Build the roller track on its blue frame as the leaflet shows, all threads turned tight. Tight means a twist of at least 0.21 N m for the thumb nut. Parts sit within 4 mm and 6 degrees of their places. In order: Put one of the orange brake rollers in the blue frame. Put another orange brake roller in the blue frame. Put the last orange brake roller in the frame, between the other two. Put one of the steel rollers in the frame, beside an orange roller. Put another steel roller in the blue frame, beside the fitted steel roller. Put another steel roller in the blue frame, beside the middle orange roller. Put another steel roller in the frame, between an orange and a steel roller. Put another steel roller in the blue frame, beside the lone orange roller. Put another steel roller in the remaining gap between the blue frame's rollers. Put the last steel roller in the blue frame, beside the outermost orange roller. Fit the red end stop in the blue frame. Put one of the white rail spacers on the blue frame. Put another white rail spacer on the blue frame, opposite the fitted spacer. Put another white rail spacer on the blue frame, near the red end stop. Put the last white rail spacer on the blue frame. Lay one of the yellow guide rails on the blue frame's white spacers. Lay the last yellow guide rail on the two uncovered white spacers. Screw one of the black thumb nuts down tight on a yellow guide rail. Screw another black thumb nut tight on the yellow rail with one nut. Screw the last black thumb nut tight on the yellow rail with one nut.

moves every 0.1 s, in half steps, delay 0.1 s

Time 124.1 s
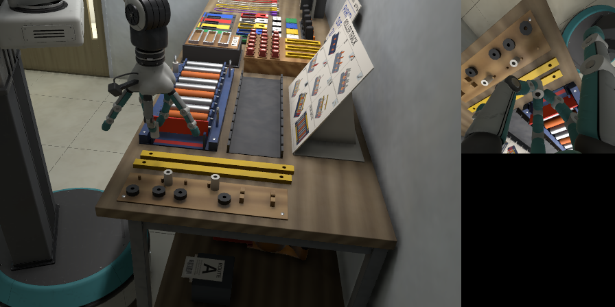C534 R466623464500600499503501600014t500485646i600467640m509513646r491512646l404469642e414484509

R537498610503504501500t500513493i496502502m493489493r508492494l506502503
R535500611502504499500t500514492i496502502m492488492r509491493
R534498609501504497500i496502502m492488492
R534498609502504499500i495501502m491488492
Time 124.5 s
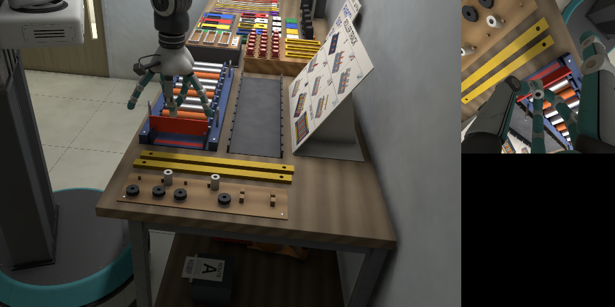C534 R474623487500600499506501600014t500486645i594470643m509512646r491513645l410471645e416482519

R536498608502504499500i496501502m491489492
R537500610502504499500t500513492
R534500609
R534498609502504499500
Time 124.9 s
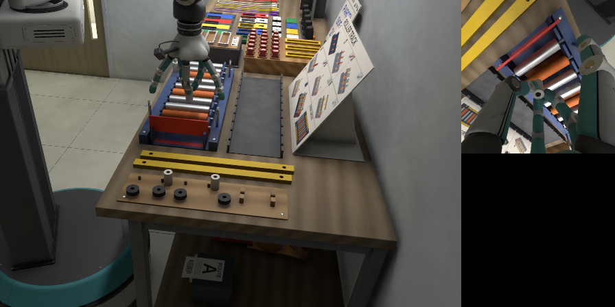C534 R481623508500600500509500600014t500486645i590471645m510512646r491513645l411471645e419481526

R536498608
R536498608502504499500
R534500609502504499500m489490492
R536498608502504499500
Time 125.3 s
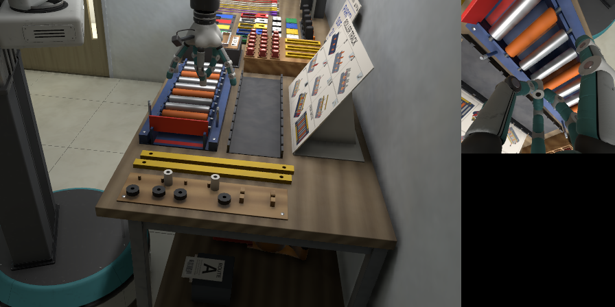C534 R490623534500600500512500599014t500486645i589471645m510511646r491513645l411471645e424483538

R533498607500504500500
R535498606
R535498606502504499500t500510494m490492493r507493495
R536498608t500512493m489491492r508492494
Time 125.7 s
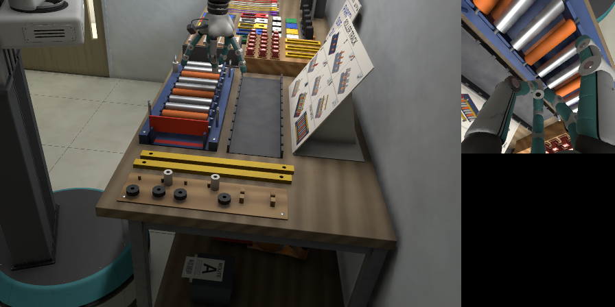C534 R498623558499600499514501599014t500486645i589471645m510512646r491513645l411471645e429487548

R532500603502504499500t500510494m490492493r508493495
R529500594t500509495i499500500m491493494r507494495
R525502578502502499500t500510494m490491493r508493494
R522506562502502499500t500508496m492493495r507495496
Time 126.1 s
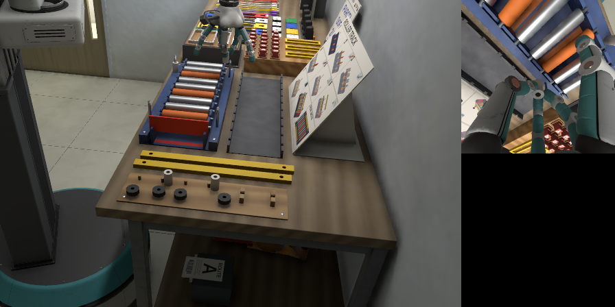C534 R505623579500600499517501599014t500486645i589471645m509512646r490513646l411471645e433493557

R513506540502502499500
R505502517r508494496
Ri501500500
hold
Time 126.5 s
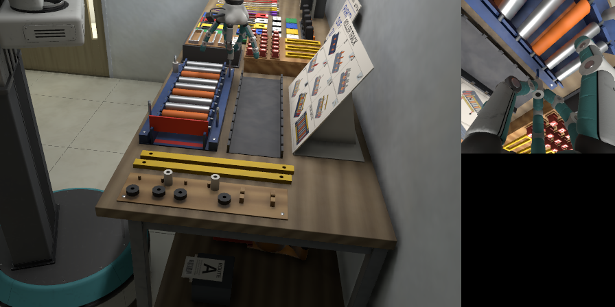C534 R507624587500600500518500598014t500486645i588471645m509512646r490513646l411471645e435495560

Rt500507496m492493494r507495495
Rm492494495
R499498496t500506497r507496496
R500498494
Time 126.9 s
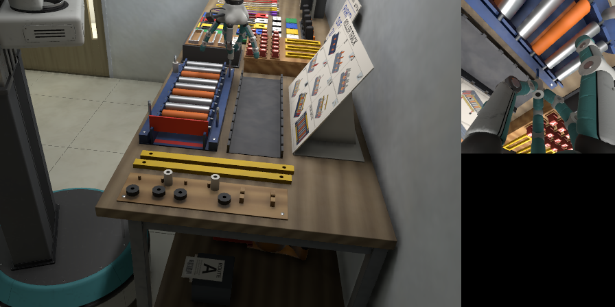C534 R507624587500600500518500598014t500486646i589471645m509512646r490513646l411471645e435495560

R500498494
hold
R497498497
hold
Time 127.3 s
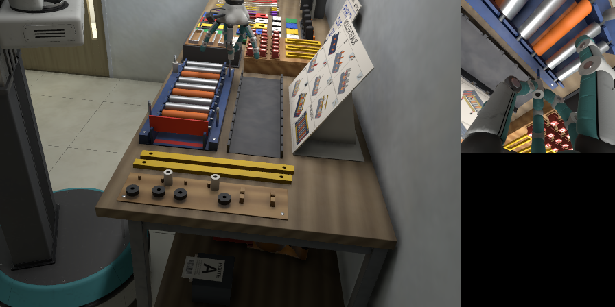C534 R508624586500600500518500598015t500486646i589471645m509512646r490513646l411471645e435495560

hold
R499502498
R497506499
R497510499
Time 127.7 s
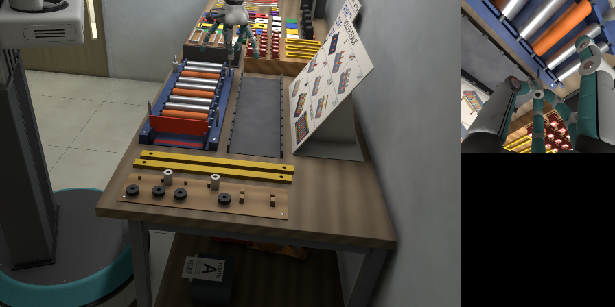C534 R507624586500600500518500598015t500486646i589471645m509512646r490513646l411471645e435495560

R497510499
R499510496
R499510496
R497510499
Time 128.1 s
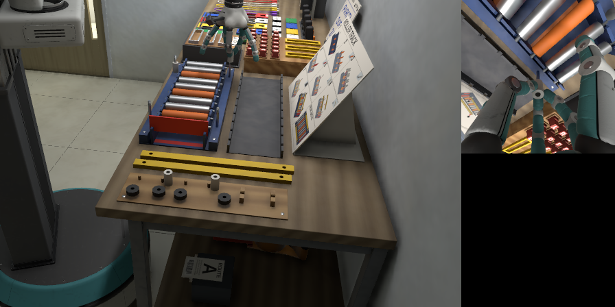C534 R507627586500600500518500598015t500486646i589471645m509512646r490513646l411471645e436496560

R497510499
R499510498
R499510498m491495495r508496496
R499508498
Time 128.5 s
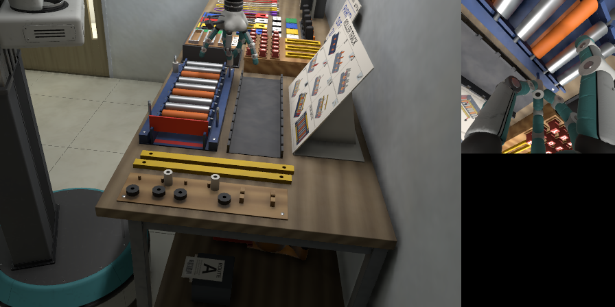C534 R507630586500600500518500598015t500486646i589471645m509512646r490513646l411471645e437498560

R497506497
R499504496
hold
R499498498
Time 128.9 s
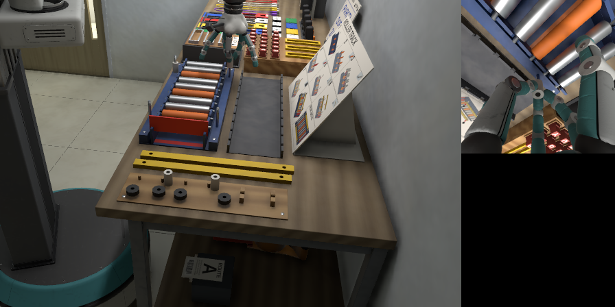C534 R507631586500600500518500598015t500486646i589471645m509513646r491513646l411471645e438498561

hold
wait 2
R497510499
R499524498
R499534498
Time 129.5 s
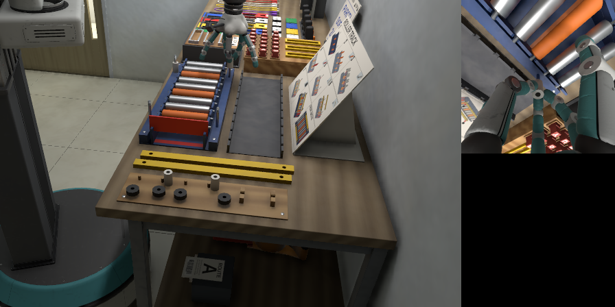C534 R507632586500600500518500598015t500486646i589471645m509513646r491513646l411471645e438499561

R499534498
R497528497
R497520497
R499510498
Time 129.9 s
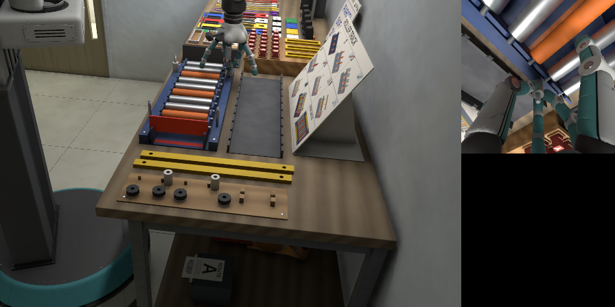C534 R507639586500600500518500598015t500486646i589471645m509513646r491513646l411471645e441503562

hold
hold
hold
Rt500503498m495497497r504498498
Rt500499500m500499500r500499500
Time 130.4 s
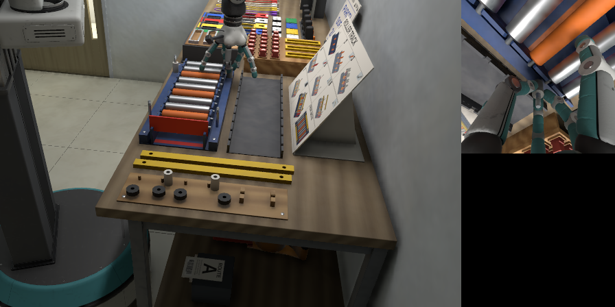C534 R507641586500600500518500598015t500486646i589471645m509513646r490513646l411471645e442504562

Rm500501500r500501500
Rm500501500r500501500
Rt500499500m500501500r500501500
Rm501501500r499501500
Rt500494500i502500499m503505500r497505500l498500499
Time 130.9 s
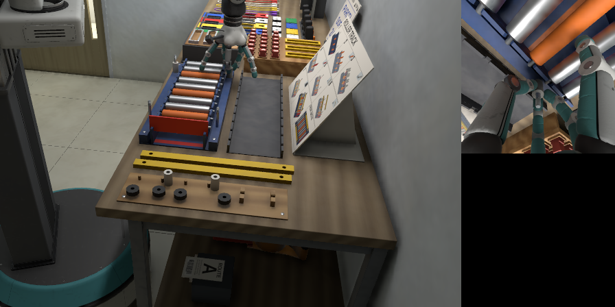C534 R507641586500600500518500598018t500484646i589471645m510514646r489514646l411471645e442503562

Rt500493500i512496493m504506500r496506500l488496493
Ri515495491l484495491
Rt500497500i518494488r499502500l484495490
Ri512496491l488496491
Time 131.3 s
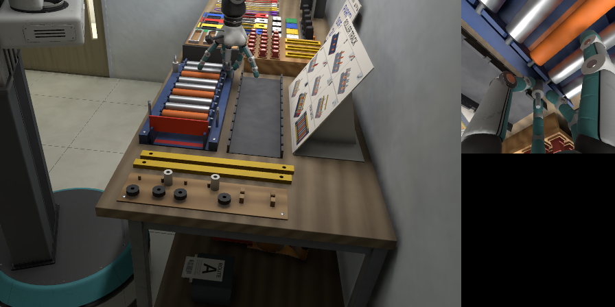C534 R507641586500600500518500598030t500477646i598468640m513518646r486519646l401468640e442504562

Ri508497493l492497493
R497486497i505499496m501500500l494498495
R497466497i503499497
R498450488
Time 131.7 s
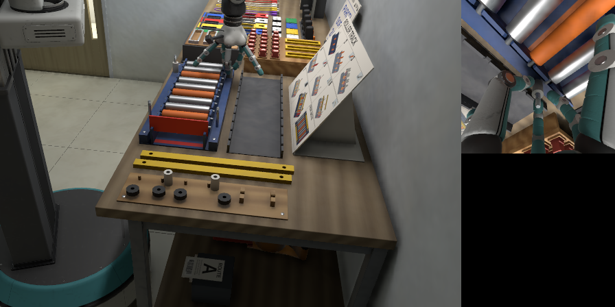C534 R507639586500600500518500598032t500476646i612464630m514519646r486520646l388464630e441502562

R498444473
R497454444
R496472413
R496488394
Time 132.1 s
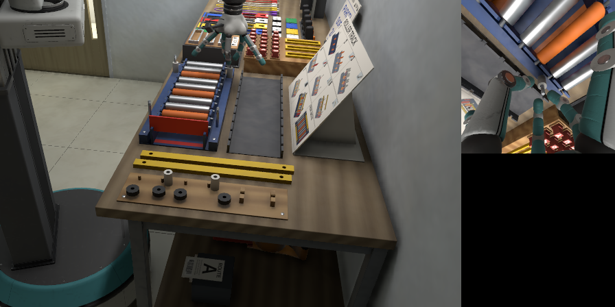C534 R507630580500600500518500598032t500476646i612464629m515519646r486520646l387463629e437496558

R494496389500498500500
R494498387
R494498387
R494498389
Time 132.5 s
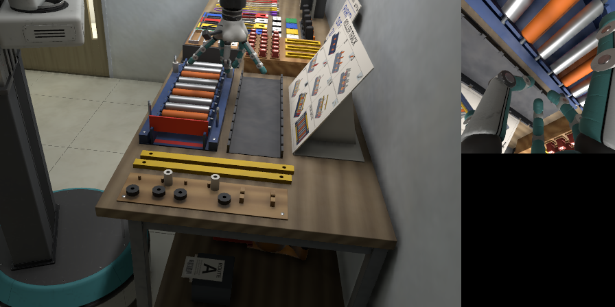C534 R506629557500600501517499599032t500476646i612463629m515519646r486520646l387463629e436493547

R494498389
R493500389
R494498389498498501500
R494498389
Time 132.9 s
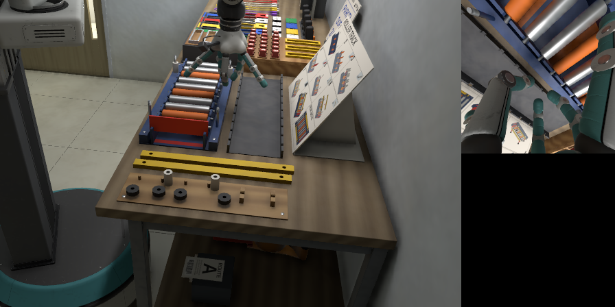C534 R505629534500600501517499599032t500476646i612463629m515519646r486520646l387463629e435492536

R494498389
R493500389
R494498389
R494498389499498498500
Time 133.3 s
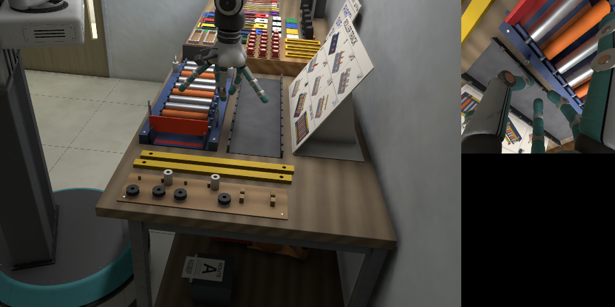C534 R504629510500600501516500599032t500476646i612463629m515519646r486520646l388463629e435493525

R493498389
R493498389
R495498390
R493500391498500501500
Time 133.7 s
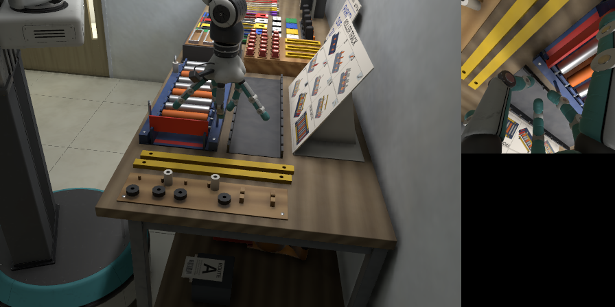C534 R503628486500600501515499599032t500476646i612463629m515519646r486520646l388463629e434496514

R493498389
R493500391
R495502390
R494510399498498501500
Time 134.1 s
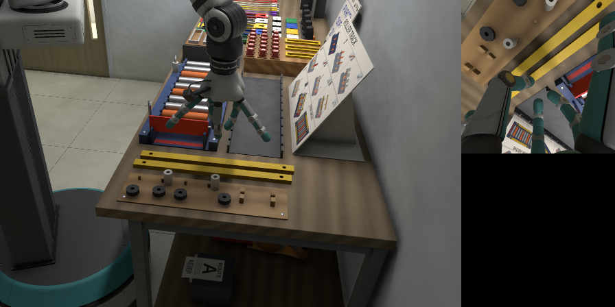C534 R502629462500600501515499599032t500476646i612463629m515519646r486520646l388463629e435502503

R494524414
R495538439
R497546465499500498500
R497536484
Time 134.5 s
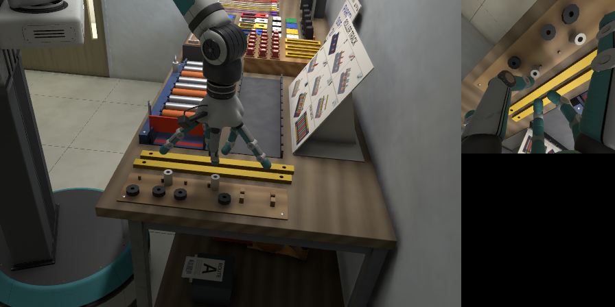C534 R501634443499600500514500599032t500476646i612463629m515519646r486520646l388463629e436511493

R497516497
hold
hold
hold
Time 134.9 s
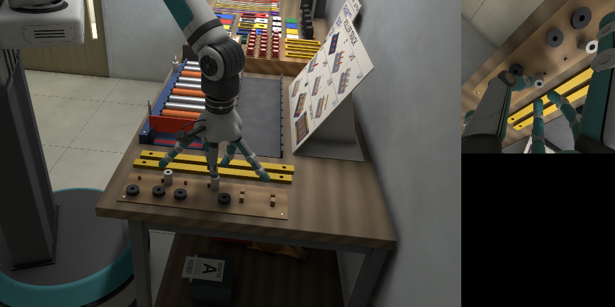C534 R501639441500600500514500599032t500476646i612463629m515519646r486520646l388463629e437515491

hold
R497496505
hold
hold
hold
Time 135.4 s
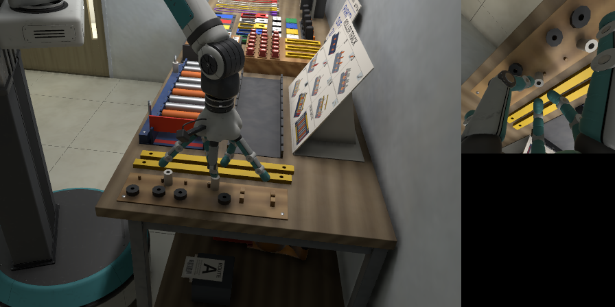C534 R501639442500600500514500599032t500476646i612463629m515519646r486520646l388463629e437514491

R496516501
R496534501
R496538501
R496530501
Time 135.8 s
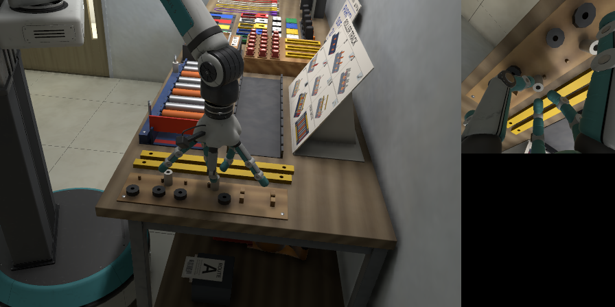C534 R501645442500600500514500599032t500476646i612463629m515519646r486520646l388463629e439518490

R496514501
hold
hold
R499498503
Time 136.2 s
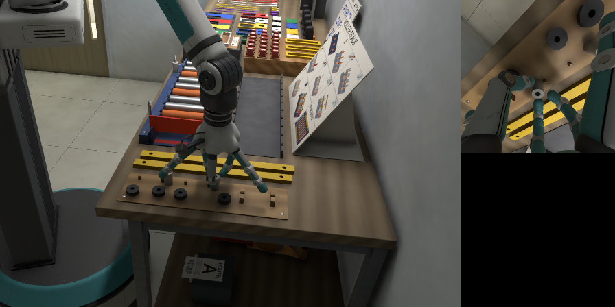C534 R501647442500600500514500599032t500476646i612463629m515519646r486520646l388463629e439519490

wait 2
Rt500502500m498498500r501498500
Rt500506500m496495500r503495500
Rt500509500m494493500r505493500
Rt500504500m497496500r502497500
Rt500504500m497496500r503496500
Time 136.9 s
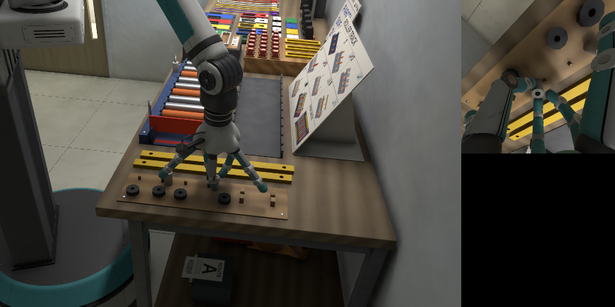C534 R501647442500600500514500599023t500482646i612463629m511516647r488516646l388463629e439519490

Rt500503499m498497499r502497499
Rt500511494i497501503m494492494r506492495l502501502
Rt500517489i494502505m491487490r509487490l506502505
R498486501t500515491m492489492r508488492l506502506
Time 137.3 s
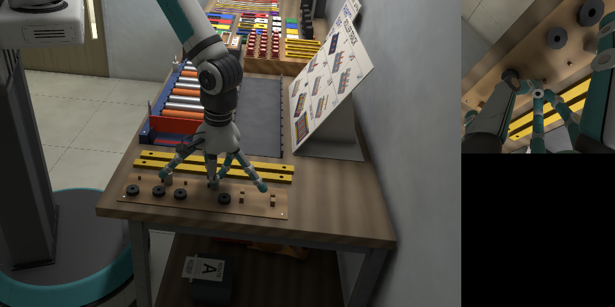C534 R501647442500600500514500599015t500485646i611464630m509512646r491513646l388464630e439519490

R498468501i494502505r507489493l506502505
R497446503t500515491i494502505m492490493r508489492l506502505
R494430506i494502504l506502505
R486422517500498500500i494502504l506502504
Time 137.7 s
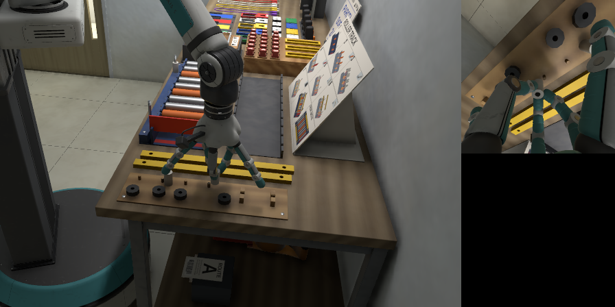C534 R501639442500600500514500599014t500486645i604466637m509511645r491513645l396466637e436512492

R473418534500496500500i494502504
R457430556500492500500i493502504
R443454572500490500500i493502504r508488492l505502503
R436478583501490502500i493502504l506502503
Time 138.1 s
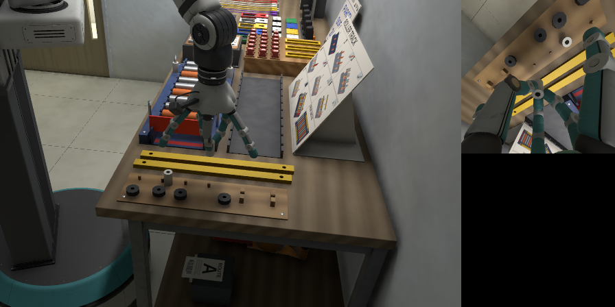C534 R496625449501600500511500599014t500486645i597468641m509511645r491513645l401468640e430501498

R435490587501490502500
R433496588500490500500i496502502l504501502
R433498586500490500500l505501502
R433498588501490502500
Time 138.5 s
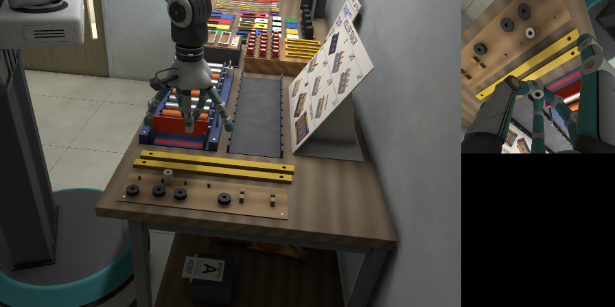C534 R480623469501600499503501600014t500486645i590471645m509511645r491513645l408470644e419486510

R433498588503490501500
R433498588502490499500
R435498585500490500500
R437500580501490502500
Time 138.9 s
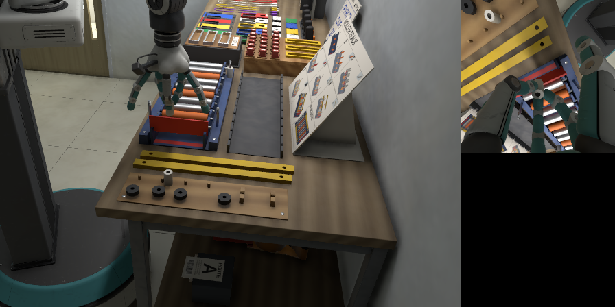C534 R468623485501600500496500600014t500486645i589471645m509511645r491513645l411471645e413480517

R442502575503492501500
R451504564502494499500
R461506550500494500500
R474506531
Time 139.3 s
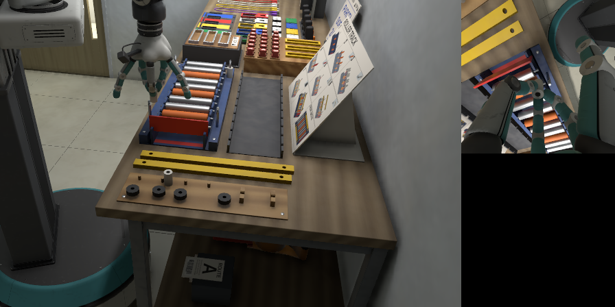C534 R456623502500600500490500599014t500486645i589471645m509511645r491513645l411471645e405475525

R488504514
hold
hold
hold
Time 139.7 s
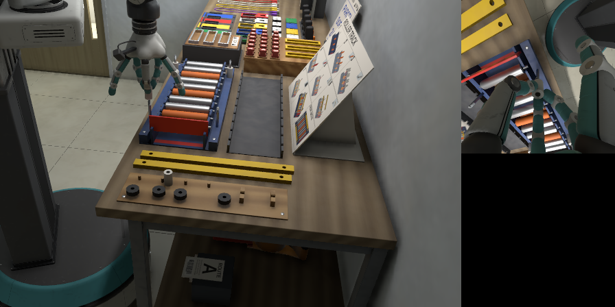C534 R453624506500600499488501599014t500486645i589471645m509511645r491513645l411471645e404475527

hold
Rt500515490m491491493r507488492
R499500498
hold
Rt500515490m492490493r508487491
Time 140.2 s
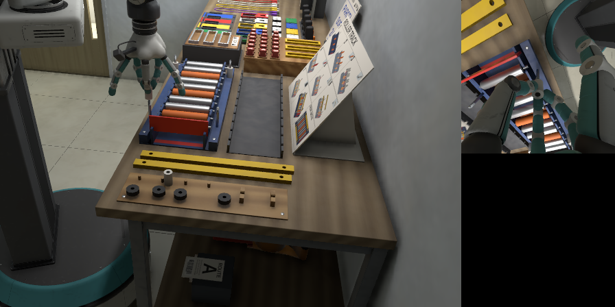C534 R453624506500600500488500599014t500486645i589471645m508512645r490513645l411471645e404475527

Rt500516490m492489492r509486491
Rm491489492r510486490
R500500500
R500504500
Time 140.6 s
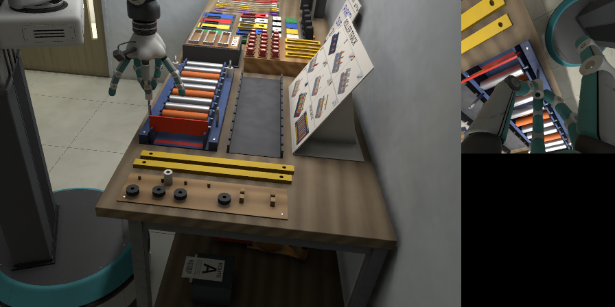C534 R453624506500600500488500599014t500486645i589471645m508512645r490513645l411471645e404475527

R500508500
R498510501
R498510501
R497510499
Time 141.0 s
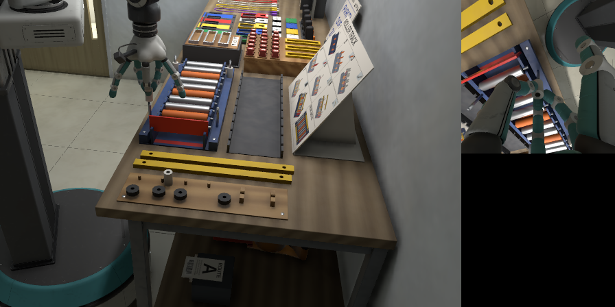C534 R453626506500600500488500599014t500486645i589471645m508512645r490513645l411471645e406476526

R499510498
R500510500
R500510500
R498510501
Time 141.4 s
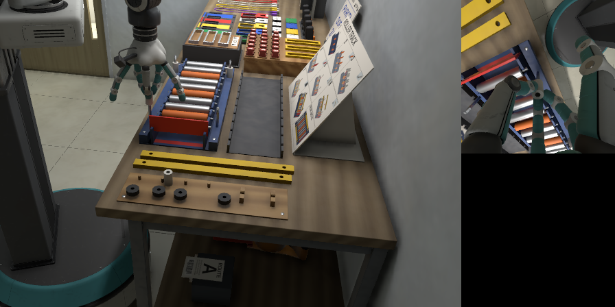C534 R453628506500600500488500599014t500486645i589471645m508512645r490513645l411471645e408476525

R497510499
R499510498
R500508500
R500504500
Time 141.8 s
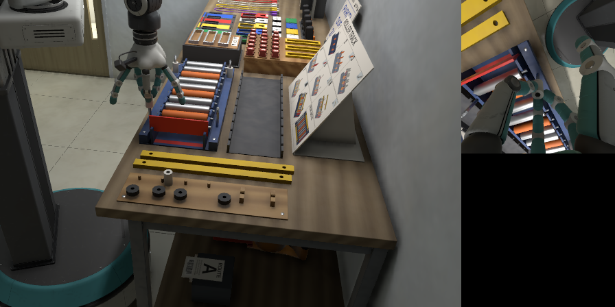C534 R453631506500600500488500599014t500486645i589471645m508512645r490513645l411471645e411478524

hold
hold
hold
R498512501
R498526501
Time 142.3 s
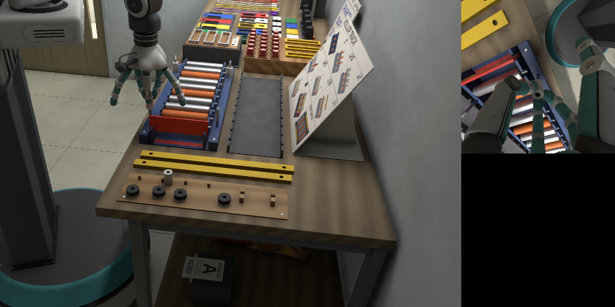C534 R453632506500600500488500599014t500486645i589471645m508512645r490513645l411471645e412478523

R497534499
R499534498
R500528500
R498520501
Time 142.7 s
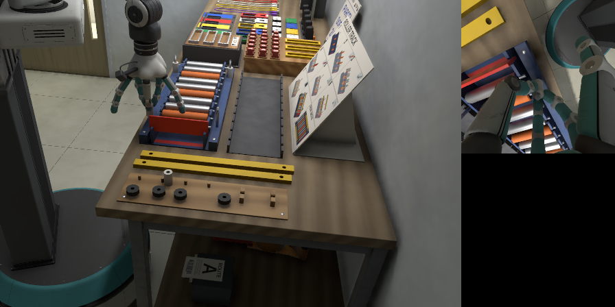C534 R453639506500600500488500599014t500486645i589471645m508512645r490513645l411471645e418482521

R498510501
hold
hold
hold
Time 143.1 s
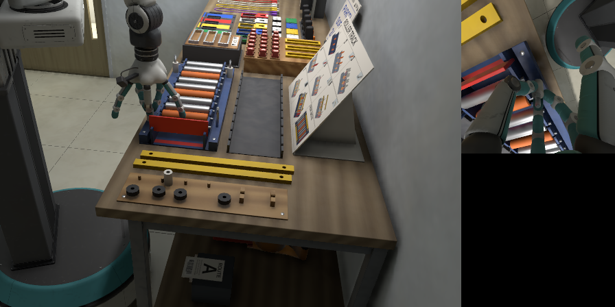C534 R453641506500600500488500599014t500486645i589471645m508512645r491513645l411471645e420483520

Rt500508495m496494496r505492495
Rt500499500m500499500r500499500
Rm500501500r500501500
Rm500501500r499501500
Rt500500499m500501500
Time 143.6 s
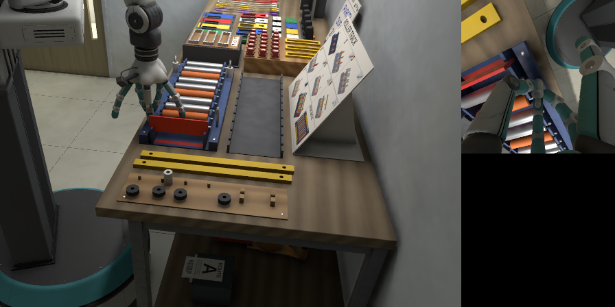C534 R453641506500600500488500599016t500484645i589471645m509512646r490514646l411471645e420483520

Rm500501500r499501500
Rt500495500i502499499m503505500r497504500l498500499
Rt500492501i511496494m504506500r496505500l489497494
Ri516495491m504505500r497504500l484495491
